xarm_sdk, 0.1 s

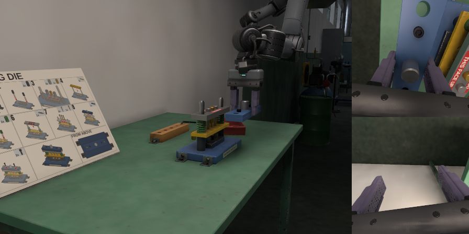R 244 -307 1067, 0 0 -100, 0 100 0, 94. L 215 572 994, 0 0 -100, 98 -21 0, 50. Base. Camera 139 1605 1160, 27 -95 -18, -96 -27 0
right.set_servo_cartesian([244.4, -307.4, 1067.2, -179.9, 0.0, 180.0])
right.set_gripper_position(850)
left.set_servo_cartesian([215.3, 572.0, 993.9, -179.8, -0.1, 78.1])
left.set_gripper_position(452)
base.move(0.0, 0.0, 0.0)

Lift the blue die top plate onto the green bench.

right.set_servo_cartesian([244.9, -306.2, 1066.8, -180.0, 0.0, 180.0])
left.set_servo_cartesian([207.9, 577.5, 952.2, -179.8, -0.3, 78.0])
left.set_gripper_position(361)
base.move(-0.1, -0.2, 0.0)
